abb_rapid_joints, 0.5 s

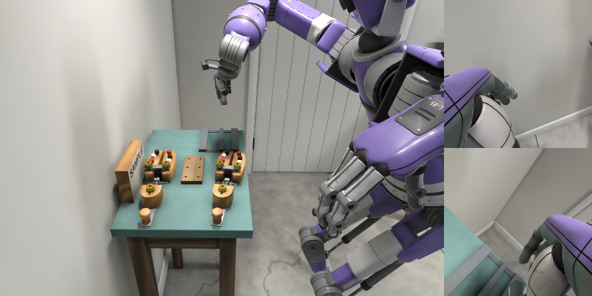R joints 150 44 -123 122 -97 102 -31, 450 -243 170, -1 0 -100, 21 -98 0, 14, tips 17 26 106, 17 67 108, 7 43 74, -10 40 66. L joints 130 120 -55 129 101 -92 21, 269 441 332, 0 0 -100, -98 -18 0, 96, tips 15 12 123, 21 -106 124, 4 -106 125, -13 -107 122. Torso joints 373. Base. Camera 438 709 573, 1 -85 -52, -100 -1 0
T_ROB_R: MoveAbsJ [149.7,43.7,-122.7,122.1,-96.6,101.8,-30.9], vmax, fine, tool0;
T_ROB_R: g_MoveTo 14.2;
T_ROB_R: Set_thumb [17.0,26.0,106.3];
T_ROB_R: Set_index [17.2,67.3,107.7];
T_ROB_R: Set_middle [6.6,43.1,73.7];
T_ROB_R: Set_ring [-10.1,40.2,65.8];
T_ROB_L: MoveAbsJ [130.2,120.1,-55.2,128.9,101.3,-91.8,21.0], vmax, fine, tool0;
T_ROB_L: g_MoveTo 96.0;
T_ROB_L: Set_thumb [15.1,12.0,123.1];
T_ROB_L: Set_index [21.1,-105.7,124.2];
T_ROB_L: Set_middle [4.0,-106.2,125.3];
T_ROB_L: Set_ring [-12.5,-106.9,121.5];
Set_torso [372.8];
Set_base [0.0,0.0,0.0];

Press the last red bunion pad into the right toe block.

T_ROB_R: MoveAbsJ [150.4,45.4,-123.1,122.8,-98.8,101.0,-33.8], vmax, fine, tool0;
T_ROB_R: g_MoveTo 14.0;
T_ROB_R: Set_thumb [16.9,26.2,106.3];
T_ROB_R: Set_index [17.1,67.2,107.7];
T_ROB_R: Set_middle [6.6,43.2,73.3];
T_ROB_R: Set_ring [-10.1,40.2,65.9];
T_ROB_L: MoveAbsJ [130.2,120.0,-55.1,128.9,101.2,-91.9,21.0], vmax, fine, tool0;
Set_base [0.0,0.1,0.0];
